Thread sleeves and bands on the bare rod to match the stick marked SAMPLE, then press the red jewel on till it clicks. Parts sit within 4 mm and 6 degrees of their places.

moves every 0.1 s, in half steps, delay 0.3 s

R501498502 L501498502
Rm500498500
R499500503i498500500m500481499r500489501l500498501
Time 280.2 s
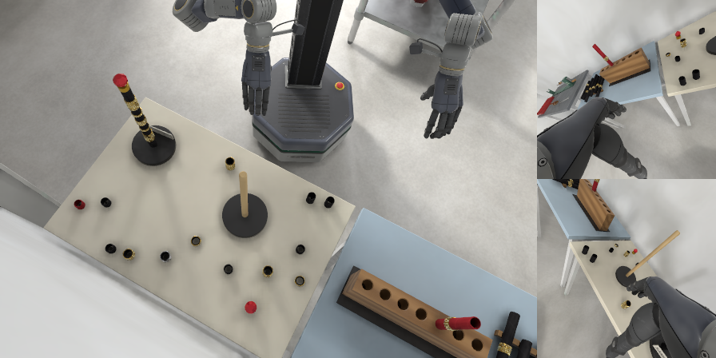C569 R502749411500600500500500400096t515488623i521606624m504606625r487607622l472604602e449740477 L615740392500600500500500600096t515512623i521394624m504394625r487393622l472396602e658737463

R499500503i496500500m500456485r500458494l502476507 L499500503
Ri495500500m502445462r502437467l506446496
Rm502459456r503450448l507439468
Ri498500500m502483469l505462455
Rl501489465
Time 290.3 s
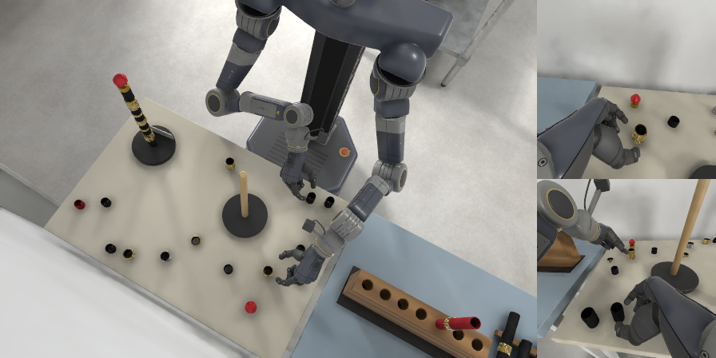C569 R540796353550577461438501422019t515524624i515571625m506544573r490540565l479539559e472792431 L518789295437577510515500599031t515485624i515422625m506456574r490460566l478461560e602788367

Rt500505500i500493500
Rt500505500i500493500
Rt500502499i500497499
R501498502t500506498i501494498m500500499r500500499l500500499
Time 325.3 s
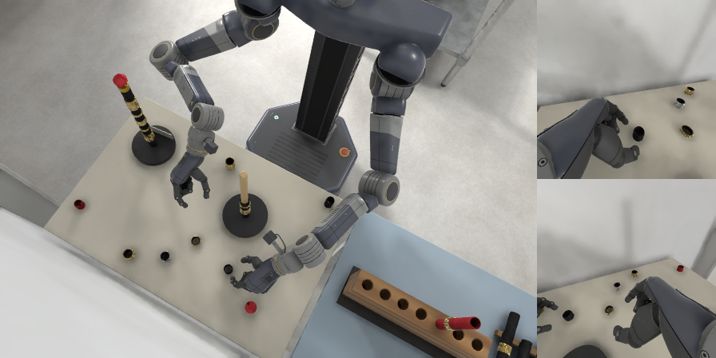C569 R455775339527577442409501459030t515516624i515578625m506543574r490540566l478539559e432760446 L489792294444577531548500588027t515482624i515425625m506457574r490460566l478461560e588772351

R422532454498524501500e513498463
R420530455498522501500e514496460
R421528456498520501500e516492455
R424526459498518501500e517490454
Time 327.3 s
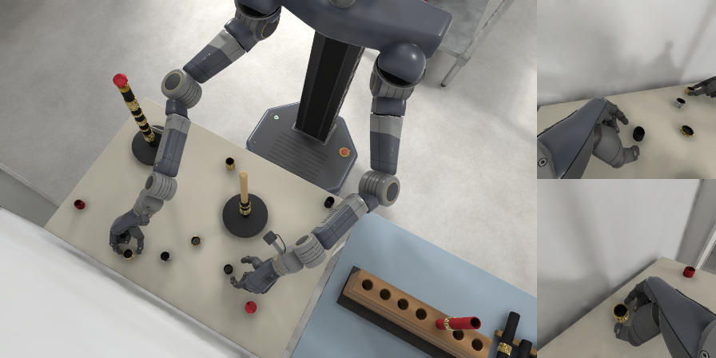C569 R408800307502577436400501498023t515520624i515573625m506543574r490540566l478539559e444757420 L489792294444577531548500588027t515482624i515425625m506457574r490460566l478461560e588772351

Rt500503500i500496500
Rt500503500i500496500
R501496502t500504500i500495500
R501484502t500502499i500497499
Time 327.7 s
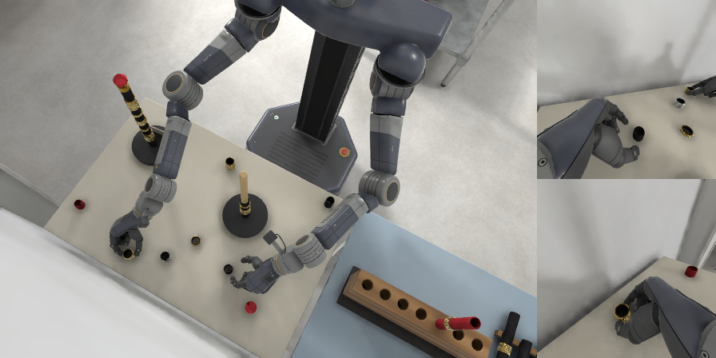C569 R407800307502577436400501498016t515525624i515568625m506543574r490540566l478539559e445757418 L489792294444577531548500588027t515482624i515425625m506457574r490460566l478461560e588772351

R504466503t500506498i501493498m500500498r500501498l501501498
R518440505t500509498i501491497m500500497r500500497e487478502
R537418507m500500497r500500497l501500497e484472503
R554412511501504502500t501510498i501491498m500500497r500500497l500500498e489472496
R567416514503508501500t501511498m500500497r500500497l500500498e497472490
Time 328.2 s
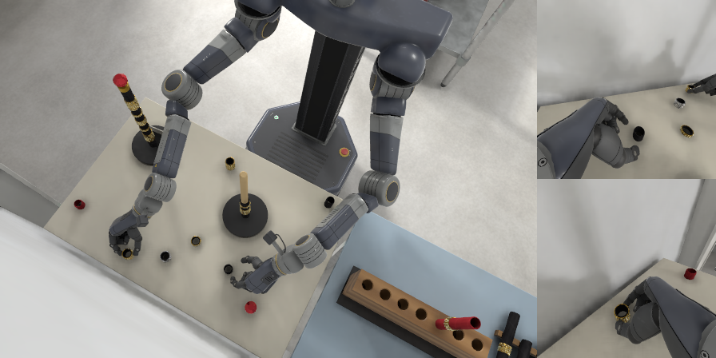C569 R408795307502577436400501498014t515525624i515566625m506543573r490540565l479539558e443755419 L489792294444577531548500588027t515482624i515425625m506457574r490460566l478461560e588772351

R576420519502506499500i501490498m500500497r500500497l500500498e499474489
R578422524t501511498m500500497r500500497l500501498e498478492
R573424531500498500500e493476499
R571424536500492500500i502489497m500500497r500501497l500501498
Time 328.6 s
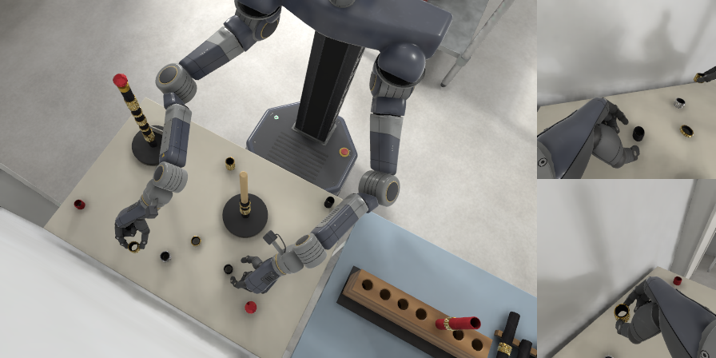C569 R420776309499577437400500502013t515526624i515566625m507543569r490540561l479540555e441749419 L489792294444577531548500588027t515482624i515425625m506457574r490460566l478461560e589772351

R565424542500482500500
R560424546499474498500
R558424550499470498500m500501498r499501499l500501498e476480529
R559424552499466498500e476476532
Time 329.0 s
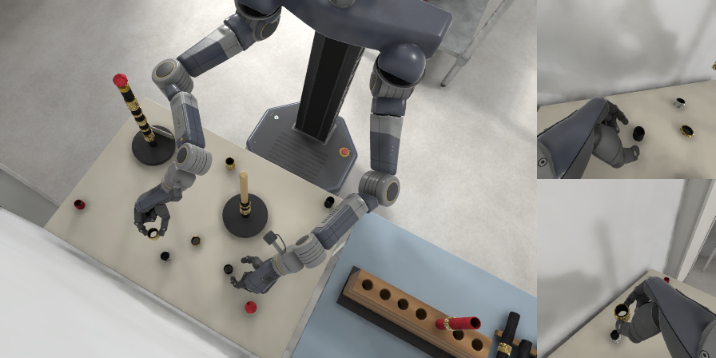C569 R435761315500577436400500500013t515526624i515566625m507543566r490540558l479541553e439745420 L489792294444577531548500588027t515482624i515425625m506457574r490460566l478461560e588772351

R559424552497464499500e480478528
R559424552497462499500m500501499r500502499e482480527
R562426550500462500500
R565426546500466500500
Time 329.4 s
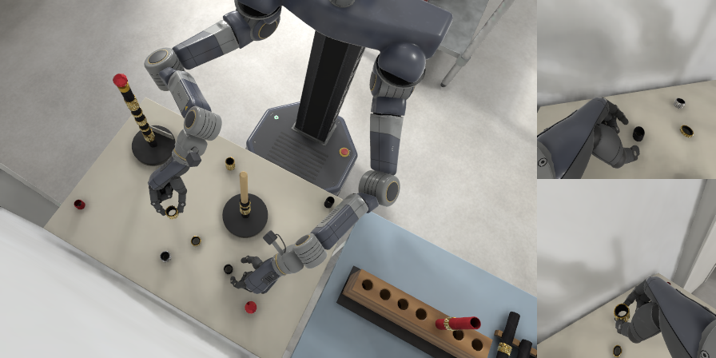C569 R448745326514577437402500478014t515526624i515566625m507544563r490542557l478542551e434741426 L489792294444577531548500588027t515482624i515425625m506457574r490460566l478461560e588772351

R569428542499468498500
R573430540502472499500
R575434535503476501500e510454480 Le497498499
R570440528500480500500e511456481
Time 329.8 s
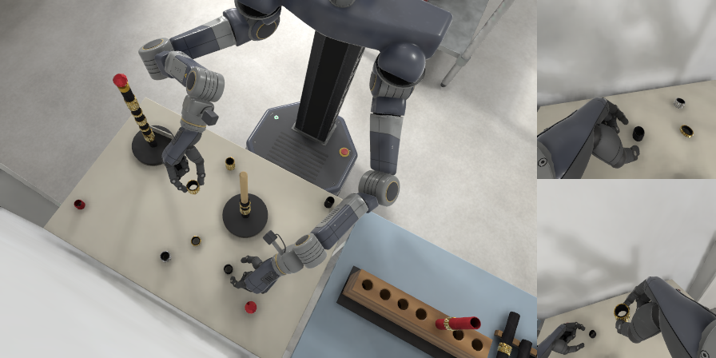C569 R464726338532576443413500450014t515526624i515566625m507545562r490543556l478542551e432734429 L489792294444577531548500588027t515482624i515425625m506457574r490460566l478461560e588772351

R553456521500486500500
R533474513502492499500
R516488506
hold
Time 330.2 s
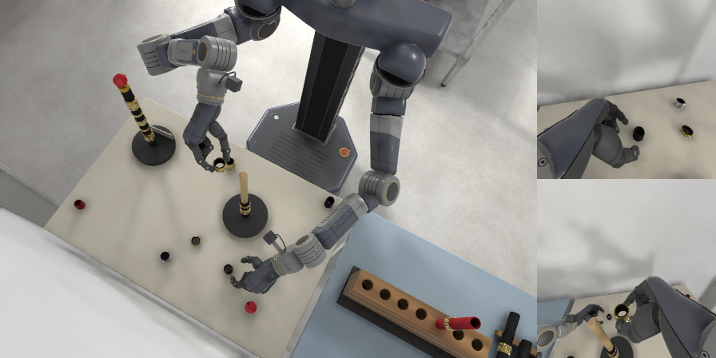C569 R480713345541576450423500436014t515526624i515566625m507545562r490543556l478542551e434724425 L489792294444577531548500588027t515482624i515425625m506457574r490460566l478461560e588772351

R501498502
hold
hold
hold
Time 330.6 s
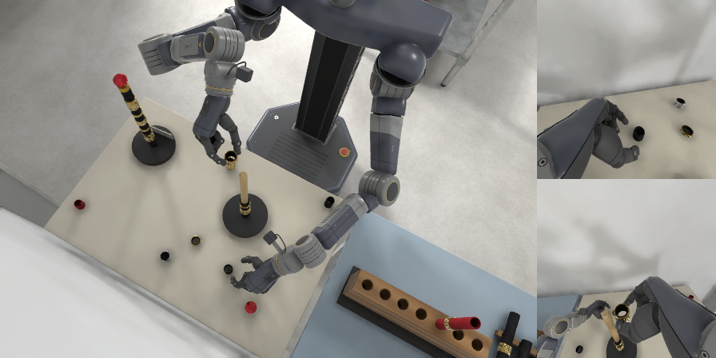C569 R483711346543577452425501434014t515526624i515566625m507545562r490543556l478542551e435723424 L489792294444577531548500588027t515482624i515425625m506457574r490460566l478461560e588772351

R499500503
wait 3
R510498493 L495506503t500497500i501502500
R518498482 L487516504t500493499i501507499m500500499r500500498l501499498
R524500477 L477526507t500498500i500502500m500500501r500499500l501500500
R528500475 L472530507t500495499i500505499m500500499r500500499l500500499
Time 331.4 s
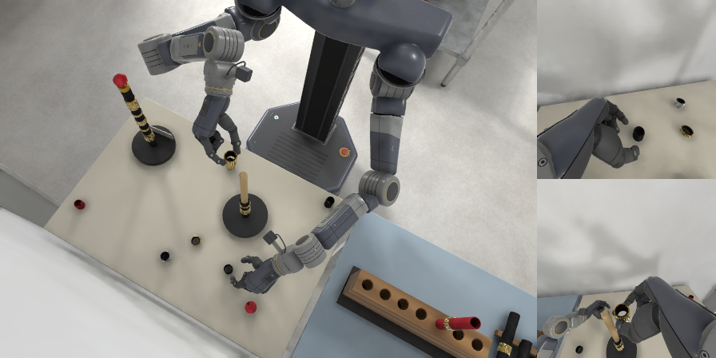C569 R483711346543577452425501434014t515526624i515566625m507545562r490543556l478542551e435723424 L489792294444577531548500588027t515482624i515425625m506457574r490460566l478461560e588772351

R523498478498500501500 L475524508t499498501i499503501m500500501r500500501l500500501
R517500485 L483516506
R512502492 L493508504t500497501i500503501
R505504497 Lt500495500i500506500
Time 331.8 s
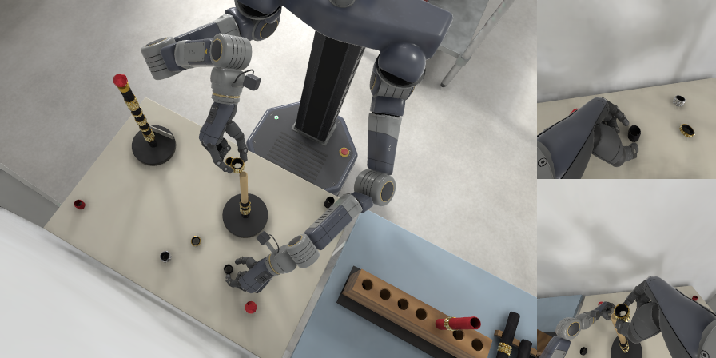C569 R489711340543577452425501434014t515526624i515566625m507545562r490543556l478542551e439721418 L483799295444577531548500587019t515477624i516430625m506457573r490460565l479461559e584773352

R503508501 Lt500494500i500507500
R502512504 Lt500494500i500507500
R501516502e495508504 Lt500497499i500504499
R501522502e493510508 L501496502t500493498i501508497m500500498r500500499l500500499
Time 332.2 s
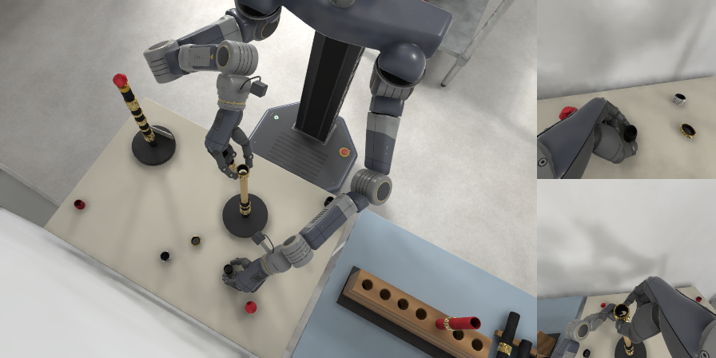C569 R490712338543576452425500434014t515526624i515566625m507545562r490543556l478542551e440722417 L482800295444577531548500588013t515473625i515434626m506457574r490460566l479461560e583773352

R501540502 L501484502t501488497i502512496m500500497r500500497l500500497
R501562502 L502464504t501487496m500500497l501500497
R499584503 L505436506t501486496i502512496m500500497r500500497
R501600502e488568521 L511414514m500500497r500500497l501499498
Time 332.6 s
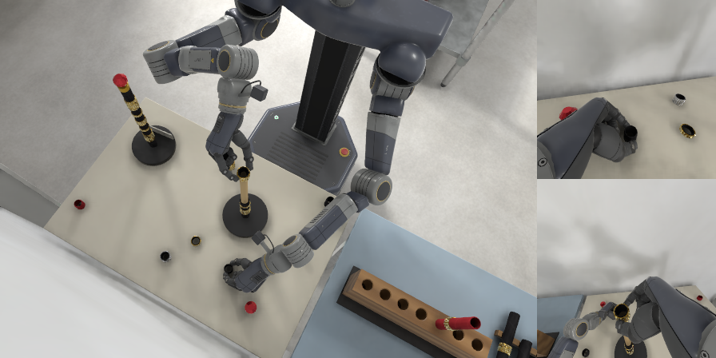C569 R491715338542576452425500434014t515526624i515566625m507545562r490543556l478542551e439723418 L482800295444577531548500588012t515473625i515436626m506457574r490460566l479461560e583773352

R501604502e490566525 L521402521t501488497m500500497l500500498e522472481
R502600504e493564526 L527400527i502512497m500500497r500500497l500500498e527470482
R502584504e498554523 L532400529m500500497r500500497l500500498
R501568502e499544521 L535402532
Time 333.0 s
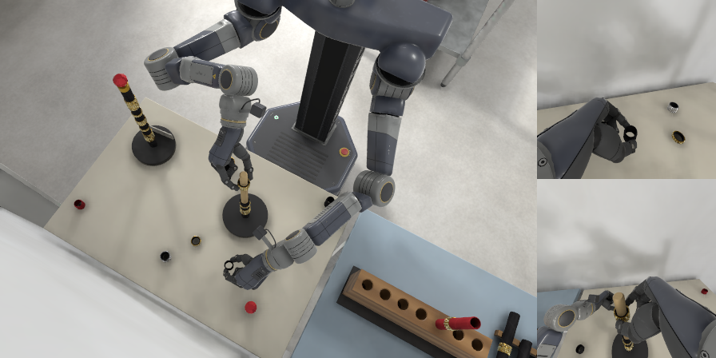C569 R490736338543576452425500434014t515526624i515566625m507545562r490543556l478542551e436740423 L483785297444577531548500588010t515472624i515437625m506456569r490460561l479460556e587769349

R501550502 L536402533t501487497m500500497r500499498l500499498
R501534502 L536402533500502500500
R501520502 L538402533
R501512502t502509498i501493498 L536402533t501488497m500499498r499499499l500499499e514454482
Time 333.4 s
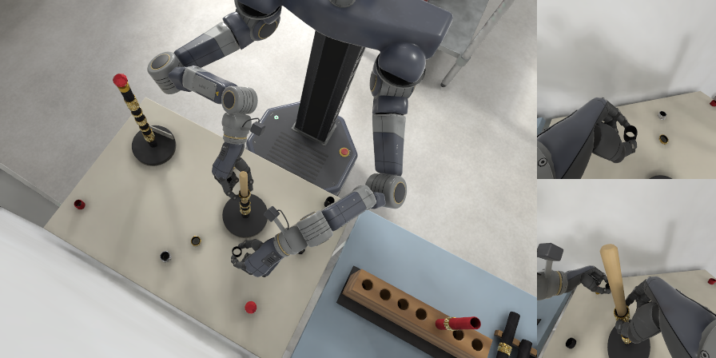C569 R491755338543576452425500434014t515526624i515566625m507545562r490543556l478542551e436750427 L491763303444577530548500588010t515472624i516437626m506456566r490460559l479460553e592762345

R501504502t500503499i500497499 L532404538e514448482
Rt500499500i500501500 L525406546e506448484
Rt499498500i500502500 L519408553r500499499e497448486
R497498504t500499500i501500500 L511410559e494444487
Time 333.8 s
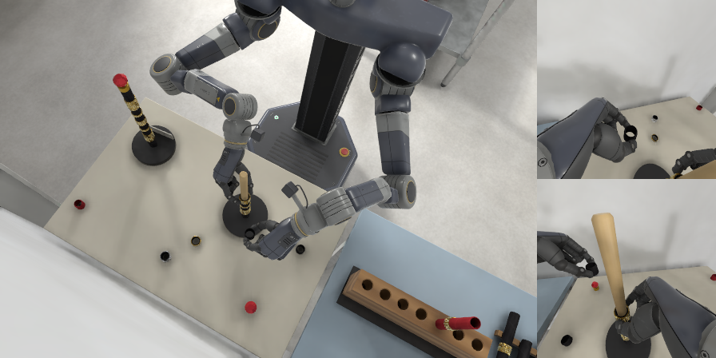C569 R491759338543576452425500434014t515526624i515566625m507545562r490543556l478542551e436752428 L498744310444577530548501588010t515472624i516436626m506456564r490459557l478459552e595755343

R491496513t500498500i500501500 L505416564
R483494524t500494500i500506500m500499502r500499501l500499501 L499426563
R474492533t500491500i500510500m500499506r500499502 L497448548
R465494537t500493500r500498506l500499504e480504545 L497468530
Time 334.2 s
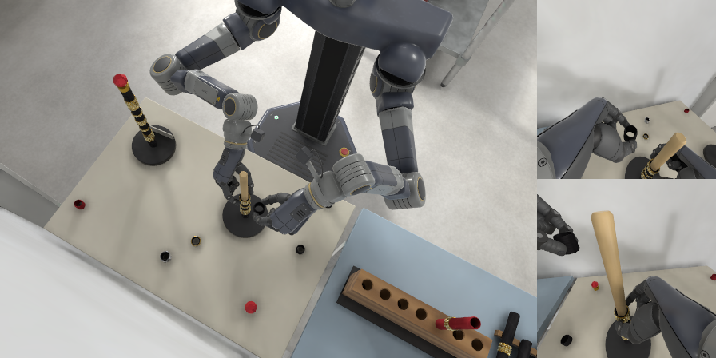C569 R490759338543576452425500434017t515524624i515568625m507545562r490543556l478542551e436752429 L502723321444577531548500588011t515472624i516436626m506455563r490458556l478458552e595743339

R451508533m500500506r500499504l501497505e482510555 L499484516
R442526522m500500506r500497504l501498506e490524561
R435546498500502500500r500499505e498534555
R434560474m499500503l500501503e505536538
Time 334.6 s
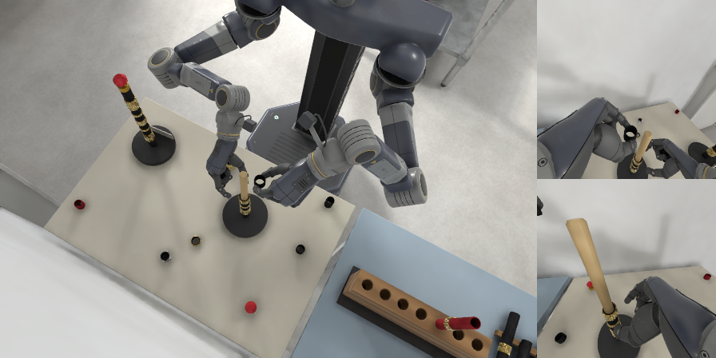C569 R485758344543576451425500434029t515517624i515577625m507544567r490542558l478541552e432753436 L502711331444577531548500588011t515472624i516436626m506455563r490458556l478458551e592734338

R438568459l500500502e511534522
R444570454e512528507
R447570450r500500501e513522496
R450570447e514518487
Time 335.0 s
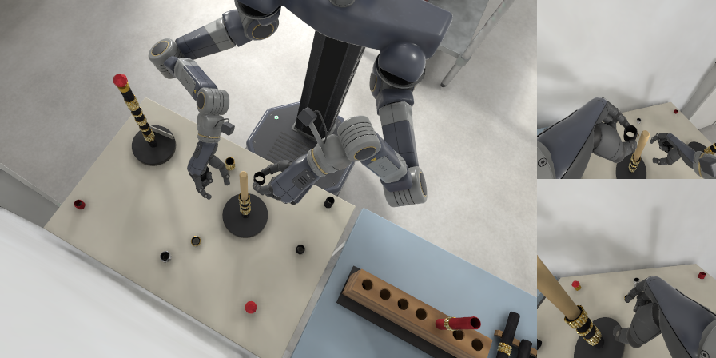C569 R469769343542576451424500435031t515515624i515578625m506544573r490540565l478539559e432762449 L502711332444577531549500587011t515472624i516436626m506455563r490458556l478458551e592734338

R455568449e513514480
R461562452500500500500e511510477
R472544465e509506478
R483526479e506502486
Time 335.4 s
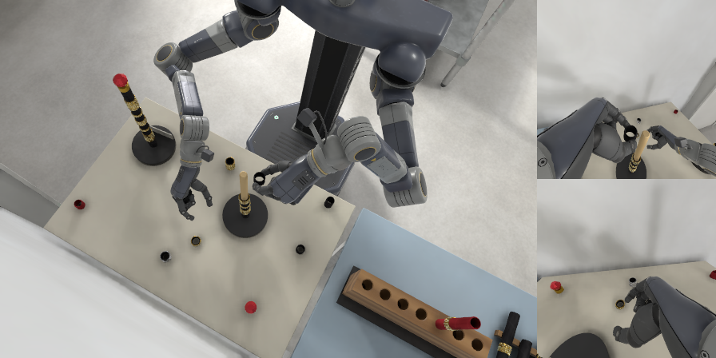C569 R458783333542576451424501435031t515515624i515578625m506544574r490540566l478539560e434765448 L502711332444577531549500587011t515472624i516436626m506455563r490458556l478458551e592734338

R494512492498500501500 Lt502488497r500499499l500500499
hold
hold
hold
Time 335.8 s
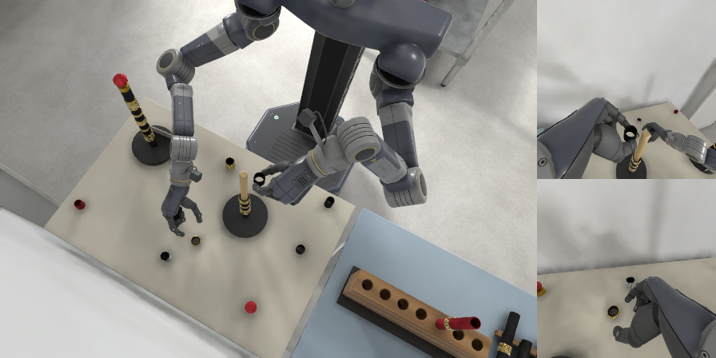C569 R451794325543576452424501435031t515515624i515578625m506544574r490540566l478539560e436767444 L502711332444577531549500587011t515472624i516436626m506455563r490458556l478458551e592734338

hold
hold
R503496501
hold
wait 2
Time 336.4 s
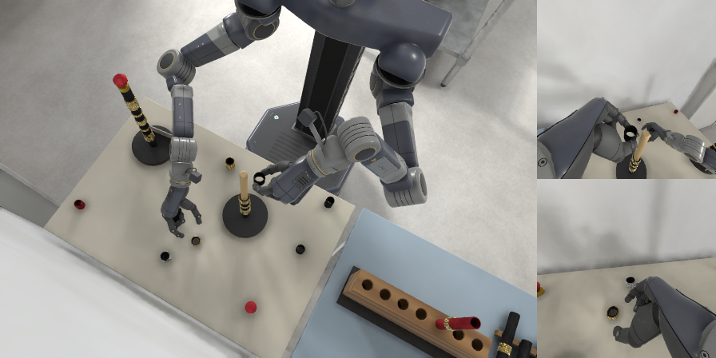C569 R451794325543576451424500434031t515515624i515578625m506544574r490540566l478539560e436767444 L502711332444577531549500587011t516472625i516436626m506455563r490457556l478458551e592734338

R504506494t500503500i500498500 L490500507
R507516488t500507499i500493499m501500499r500500498l501501499 L480500514
R512524479t500502500i500498500m500500501r500501500l501500500 L471498519
R512530474t500506500i500495500m500500499r500500499l500500499 L469498518
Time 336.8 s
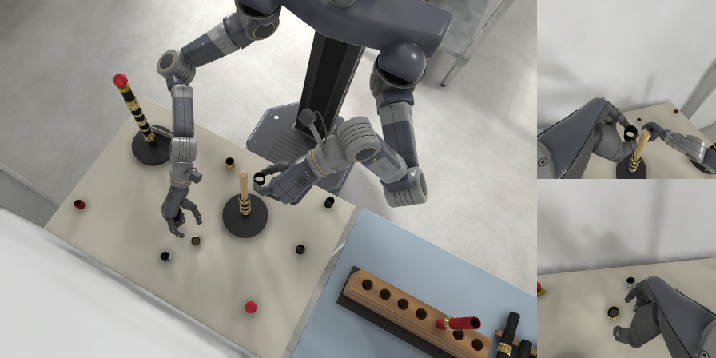C569 R451795324542576451425500434030t515516624i515578625m506544574r490540566l478539560e436767444 L501711332444577531549500587011t516472625i516436626m506455563r490457556l478458551e591734338

R511526477t500503501m500500501r500500501l500500501 L472500516
R508516485t500504500 L482500513
R505506493500500500500t500504500i499496500 L489502510
Rt499505500 L495504504e500500500
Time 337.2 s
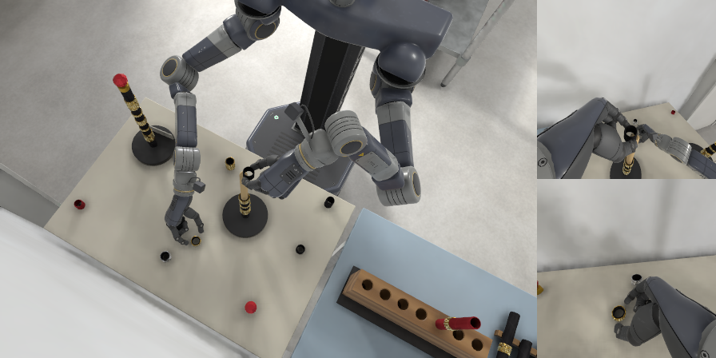C569 R453800319543576452425500434022t515521624i516573625m506544573r490540565l479539559e439769440 L495711335444577531549500587011t516472625i516436626m506455563r490457556l478458551e587733338

Ri500496500 L498508501e504504500
Rt499505500i500495500 L500512500e504510500
Rt499505500 L503518501
R502502504t499504499i500497499l500500499 L503524501
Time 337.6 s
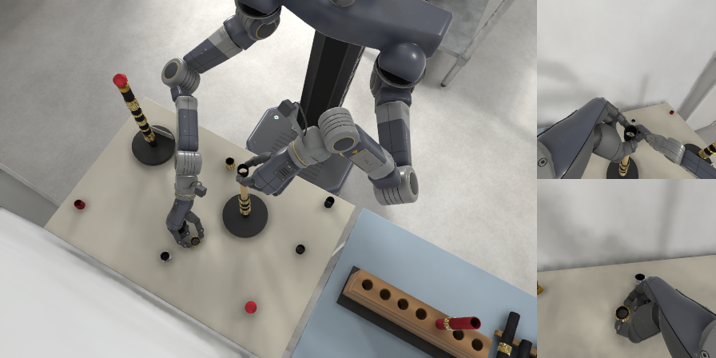C569 R454801317543576451425500434016t516526625i515570625m506544574r490540566l479539560e440769438 L493712337444577531549500587011t516472625i516436626m506455563r490457556l478458551e586732338

R502490504t500508498i501492498m500500498r500500498l500500498 L501540502
R502472504t500511496i502489497m500500497r500500497l501500497e491482495 L501560502
R505438506t500509497i501491498m500500497r500500497e484470494 L501582502
R510414515t500505499i500495499m500500497r500500497l501501497e480464496 L502598504
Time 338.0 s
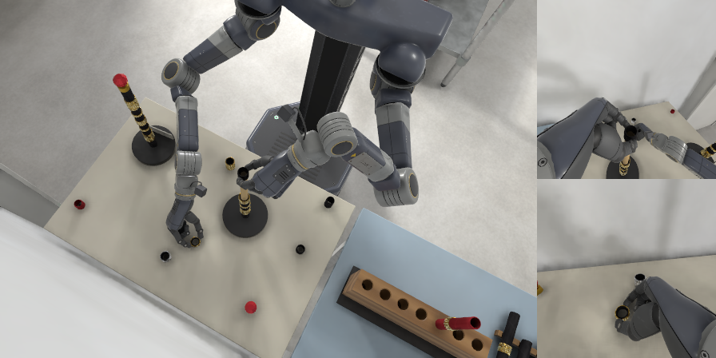C569 R454801317543576452425500434014t516527625i515568625m506544574r490540566l478539559e440769438 L493718336444577531549500587011t516472625i516436626m506455563r490457556l478458551e587738338

R516402523t500503499i500496499m500500497r500500497e479460499 L501598502
R520400528m500500497r500500497l500500498e479458499 L501586502
R522400532500498500500t501505499i501495499m500500497r500501498l500501498e481458498 L502568504
R524402535t501506499i501494499m500500497e483456497 L501550502
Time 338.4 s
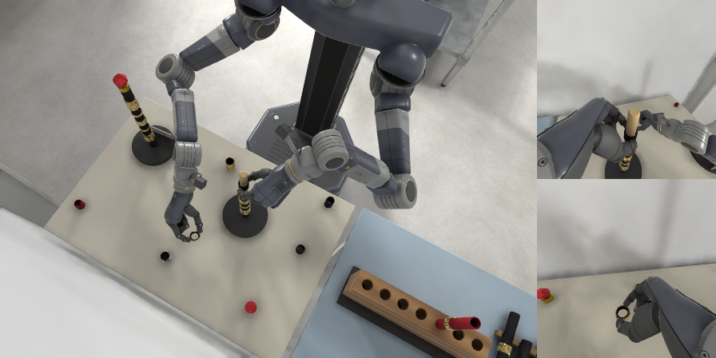C569 R456784320542576451424500434014t515527624i515568625m506544570r490540562l479540555e435761438 L493739336444577531549500587011t516472625i516436626m506455563r490457556l478458551e593753342

R525402537t501508499i501493499r500501498l500501498e485454496 L501534502
R525402537500498500500t501509498i501492498m500500497e487452495 L501522502
R523402538500496500500t501509498i501490498m500501498r499501498l500501498e488448495 L501512502
R521404539502492499500t501510497i501489497m500501498r499501498e489446496 L501506502t501491498i501509498
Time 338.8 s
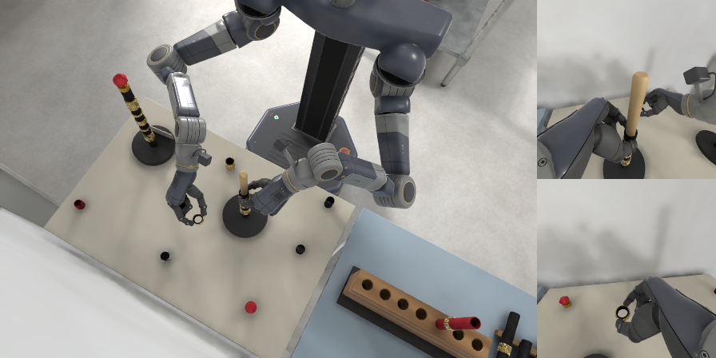C569 R461762327542577452425500434013t516528624i516568625m506544566r490541559l479541553e431752438 L493751336444577531549500587011t516472625i516436626m506455563r490457556l478458551e596762346

R526404539500490500500e490446498 Lt500497499i500503499
R531406536500490500500m500500499r500501498 Lt500501500i500499500
R538408533500488500500t501509498i501492498 Lt500502500i500498500
R545408529500488500500t501510498i501491498 L504498500t500501500i501500500
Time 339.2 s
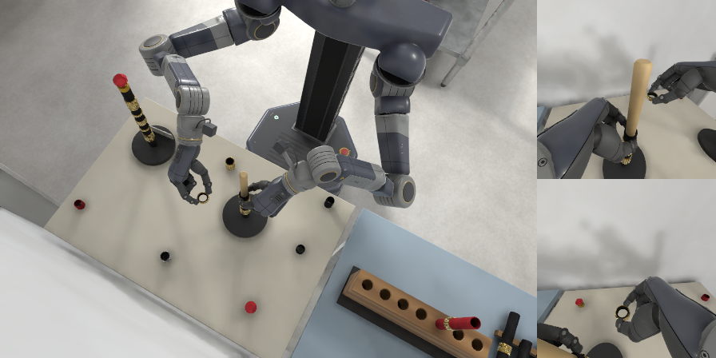C569 R466740336545577454428500431013t516528624i515568625m506545564r490542557l478542551e428740438 L493753336444577531549500587011t516472625i515436626m506455563r490457556l478458551e596764346

R550414525500488500500t501509498i501492498e509442478 L515496495t500501500i500499500
R550424520500490500500t501505499i501495499e510446480 L527492487t500506500i500494500m500500502r500501501l500501501
R540446514500492500500t501504499i501496499m500500501r500500501l500499501e511462481 L540490481500498500500t500510500i500490500m500501506r500501502l501503503
R526466507m500500502r500499502l500499502e507478488 L549494476500496500500t500507500i500491499m500502507r500501505l500501504
